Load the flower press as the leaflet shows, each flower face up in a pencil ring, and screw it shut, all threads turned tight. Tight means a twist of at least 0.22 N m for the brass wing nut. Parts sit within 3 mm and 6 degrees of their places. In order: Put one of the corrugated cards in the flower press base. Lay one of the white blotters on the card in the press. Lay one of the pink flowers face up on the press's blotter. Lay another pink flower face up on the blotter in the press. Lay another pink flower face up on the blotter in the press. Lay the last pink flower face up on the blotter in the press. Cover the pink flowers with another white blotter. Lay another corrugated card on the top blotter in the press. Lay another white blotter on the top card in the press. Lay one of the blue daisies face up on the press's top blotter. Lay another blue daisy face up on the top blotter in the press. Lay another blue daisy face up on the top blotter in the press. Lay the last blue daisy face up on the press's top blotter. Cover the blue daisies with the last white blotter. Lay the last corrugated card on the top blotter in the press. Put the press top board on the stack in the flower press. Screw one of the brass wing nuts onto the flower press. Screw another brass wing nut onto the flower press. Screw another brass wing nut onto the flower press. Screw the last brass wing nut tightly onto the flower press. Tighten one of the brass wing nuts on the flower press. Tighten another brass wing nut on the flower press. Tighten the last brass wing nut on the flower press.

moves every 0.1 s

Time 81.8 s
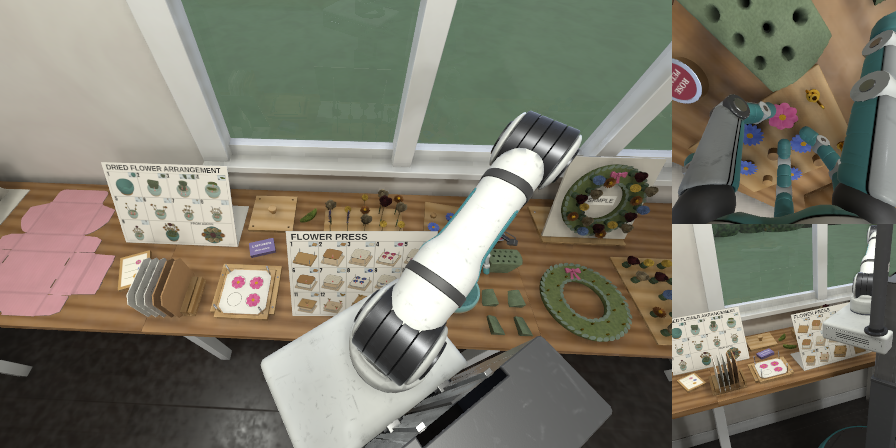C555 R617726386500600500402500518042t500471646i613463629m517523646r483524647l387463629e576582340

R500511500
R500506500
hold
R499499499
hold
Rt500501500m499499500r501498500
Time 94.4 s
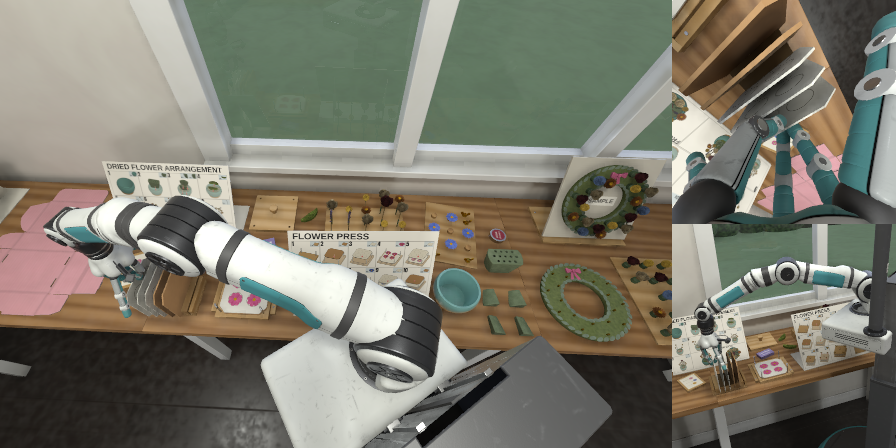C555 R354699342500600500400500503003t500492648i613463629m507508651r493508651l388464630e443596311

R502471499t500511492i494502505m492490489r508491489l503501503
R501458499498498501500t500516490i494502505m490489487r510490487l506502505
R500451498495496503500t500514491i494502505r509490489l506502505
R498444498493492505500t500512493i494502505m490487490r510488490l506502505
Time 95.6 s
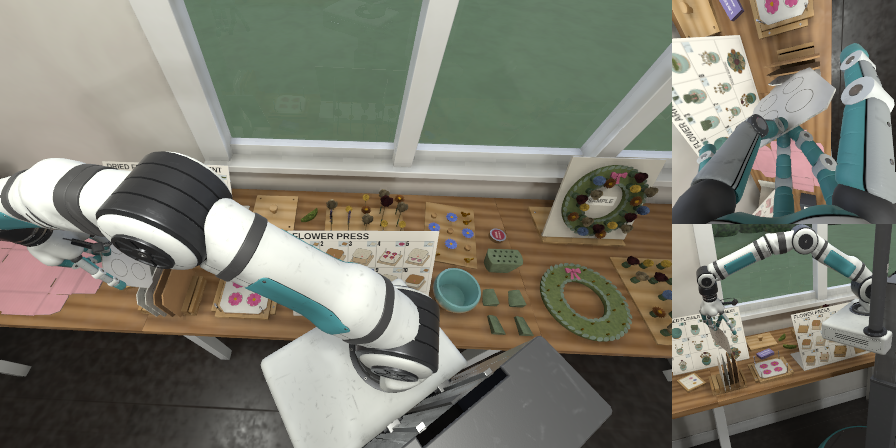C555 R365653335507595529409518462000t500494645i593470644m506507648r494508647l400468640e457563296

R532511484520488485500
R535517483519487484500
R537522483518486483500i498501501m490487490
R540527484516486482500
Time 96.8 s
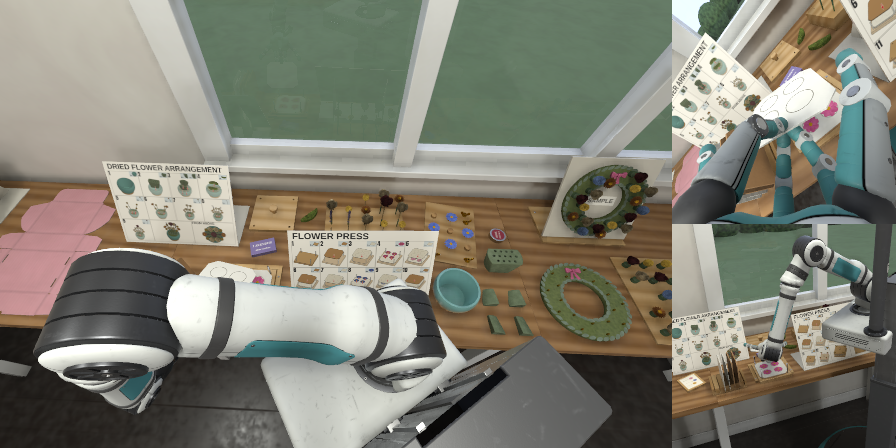C555 R417694322516545588486589457000t500495645i589471645m506507648r494508647l400468640e449573272

R528540499511484494500
R517534502507490497500
R507527504
R502515503
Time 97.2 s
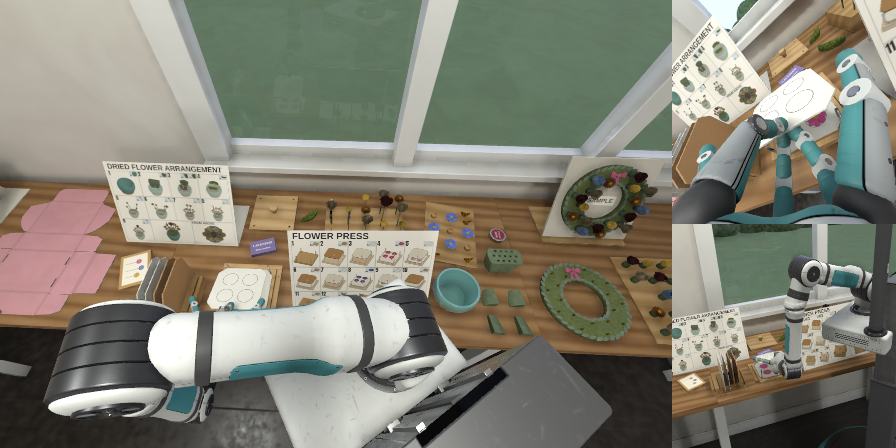C555 R425709322504534594498594466000t500495645i589471645m506507648r494508647l400468640e442587267

R501505501500500500500
hold
hold
hold
hold
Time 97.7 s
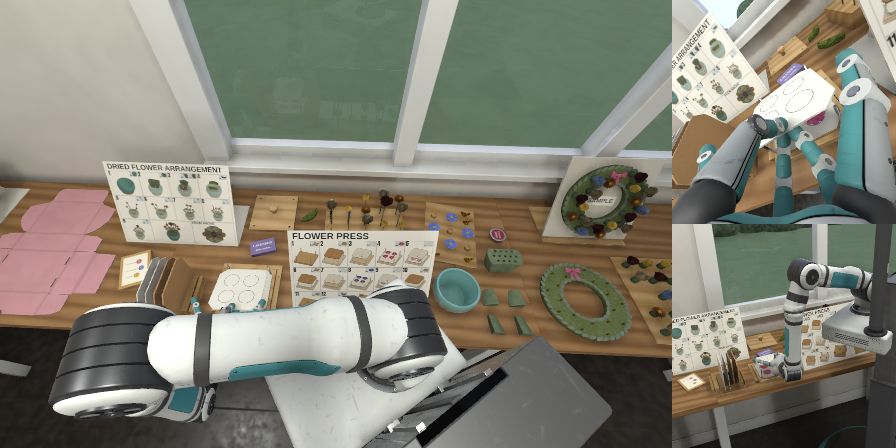C555 R425710322504534594498594466000t500495645i589471645m506507648r494508647l400468640e442589267

hold
R501507505500501500500
R501516511t500512493m490488491r511488491
R501520513500502500500
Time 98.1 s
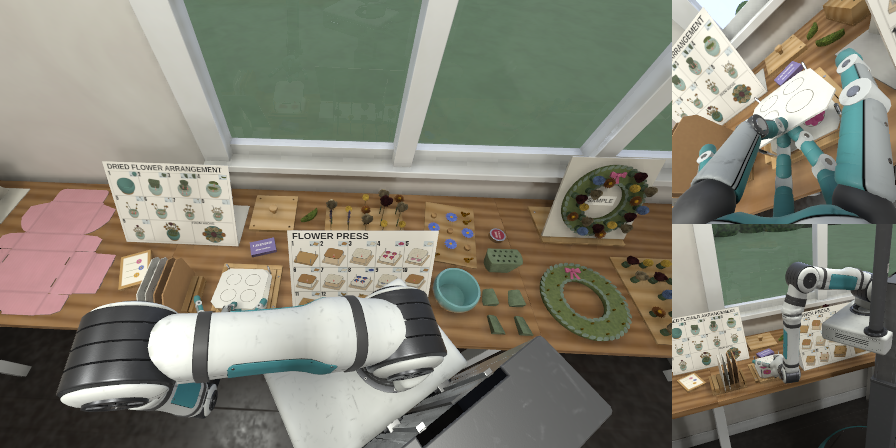C555 R425715325506534594498594466000t500495645i589471645m506508648r494508648l400468640e440592269

R501519511
R501517507
R501514504499500501500t500509494m492490493r508490492
R501508502t500503498m497497498r503496498
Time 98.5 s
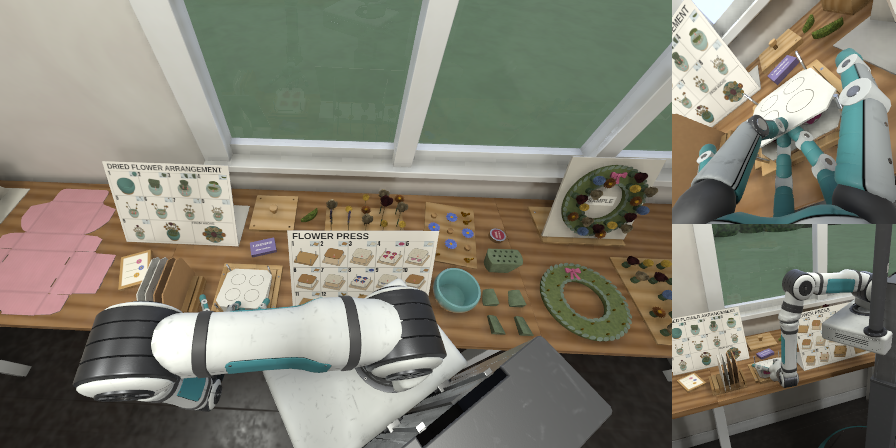C555 R425722328507534594497594466001t500495645i589471645m506508648r494508648l400468640e438599271

R501503501t500499500m500501500r500501500
hold
Rm500500499r500500499
Rt500499499m500500499r500500499
R501500499t500497499m501502499r499502499
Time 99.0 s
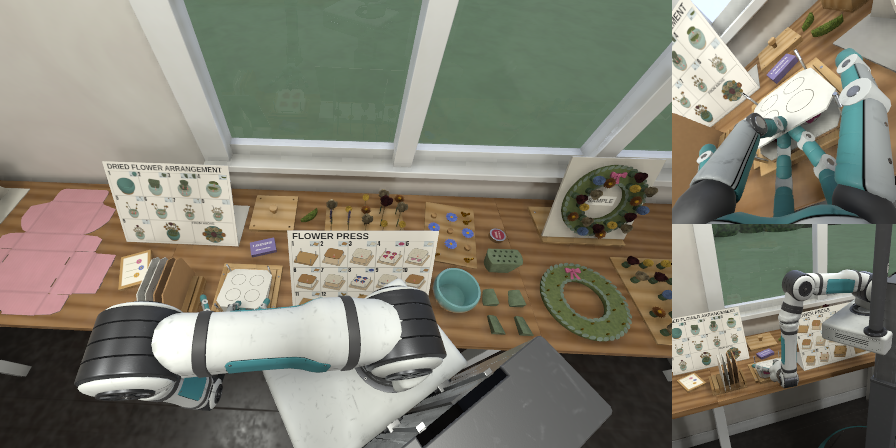C555 R425722328506535594497594466005t500493646i589471645m507510649r493510648l400468640e438600272

R501506497t500493500i508497496m503503499r498503499l496499497
R501511495t500494501i513496492m502502499r499502499l493498495
R501510493i515495491m501501499l493498495
R500505490t500499501i513496491l493498494
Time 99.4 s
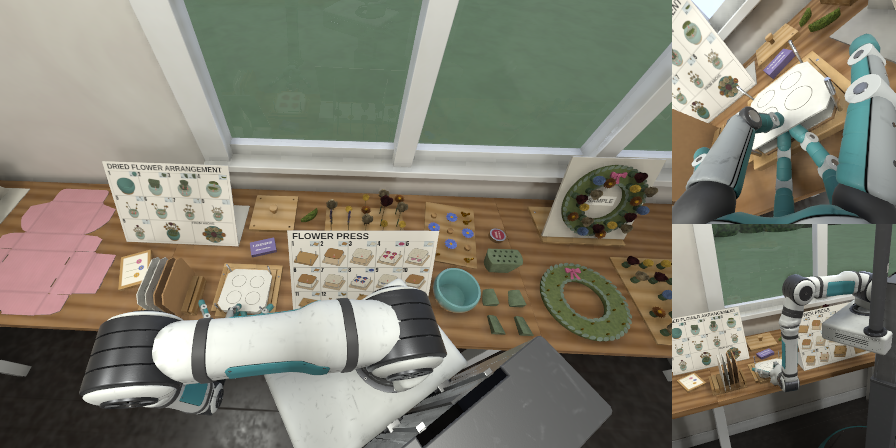C555 R425726326506534594497594466013t500486646i603466637m509512647r492512647l394466635e437604270

R501504489i511496491r500499500l495498495
R501504488i505498495m499500500l494498494
R500503487l493497493
R500501486i504499497
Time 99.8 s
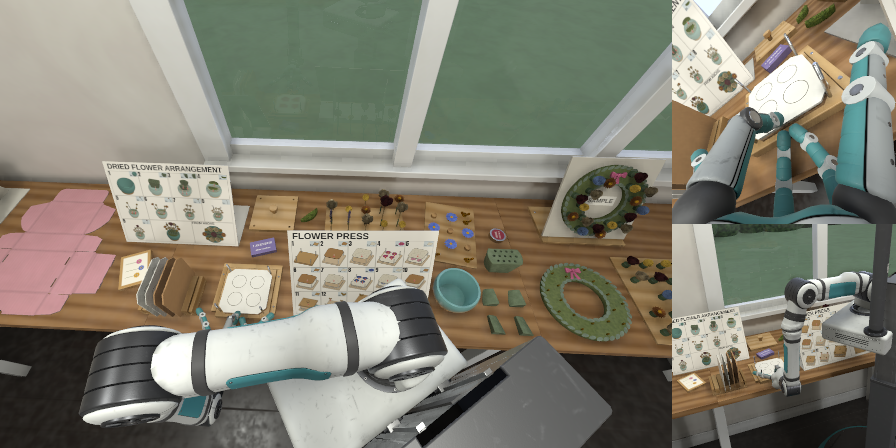C555 R424728320506534594497594466012t500486646i607465635m508512647r491511647l392465633e437606266

R501500491l493498494
Rl496499496
Ri504499496l497499497
Ri504499496
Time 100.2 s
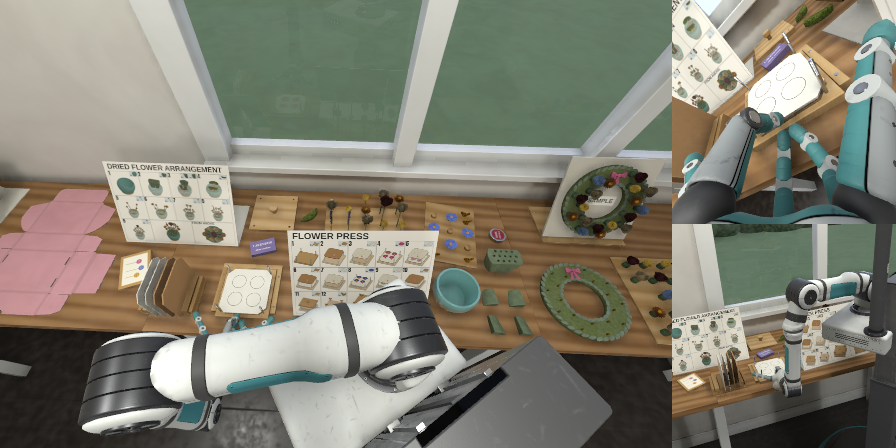C555 R424728319506535594497594466012t500486646i609465633m508512647r492511647l387463629e438606264

R501497499
R499486497499502501500i502499498
R496475495498504502500
R486473499493511506500
